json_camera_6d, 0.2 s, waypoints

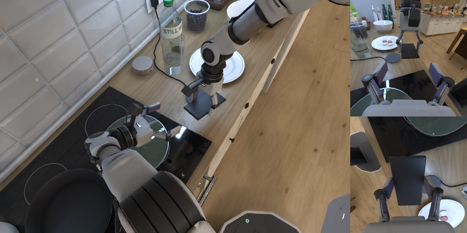R 95 -40 739, -8 62 78, -67 -61 42, 71. L -18 0 660, 79 -37 49, 59 67 -46, 96. Camera 729, -5 -53 -85
{"right": {"position": [0.095, -0.040, 0.739], "rotation": [-0.737, 0.492, -0.463, -0.672, -0.611, 0.419], "gripper": 0.071}, "left": {"position": [-0.018, 0.000, 0.660], "rotation": [0.158, -0.650, -0.744, 0.591, 0.666, -0.456], "gripper": 0.096}}

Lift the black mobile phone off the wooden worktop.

{"right": {"position": [0.051, -0.027, 0.706], "rotation": [-0.772, 0.407, -0.488, -0.621, -0.644, 0.446], "gripper": 0.062}, "left": {"position": [-0.018, 0.001, 0.660], "rotation": [0.158, -0.650, -0.744, 0.592, 0.665, -0.455], "gripper": 0.096}}
